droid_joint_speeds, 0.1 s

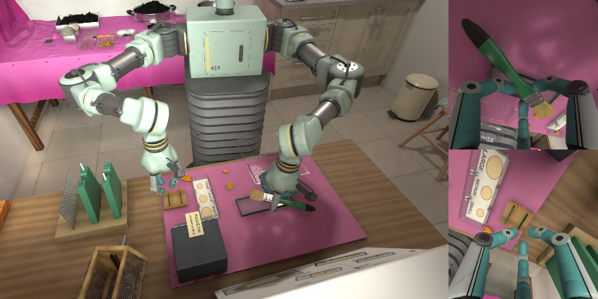R joints 86 41 -82 95 -132 117 -84, 529 -231 90, 0 0 -100, 14 -99 0, 20, tips 0 -18 146, 15 9 147, -15 9 147. L joints 91 17 -98 68 -112 99 -7, 587 82 53, -6 -6 -100, 89 -46 -3, 30, tips 0 24 132, 18 -11 131, -21 -12 132. Torso joints 297. Base. Camera 1051 -126 688, -73 9 -67, 12 99 1

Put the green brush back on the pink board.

[0.00, 0.00, 0.00, 0.00, 0.00, 0.00, 0.00, 0.86, 0.000, 0.000, 0.000, 0.000, 0.000, 0.000, 0.000, 0.000, 0.000, -0.02, 0.02, -0.01, -0.22, -0.10, 0.03, 0.56, 0.89, 0.000, 0.000, 0.000, 0.000, 0.000, 0.000, 0.000, 0.000, 0.000, 0.000, 0.000, 0.000, 0.00]
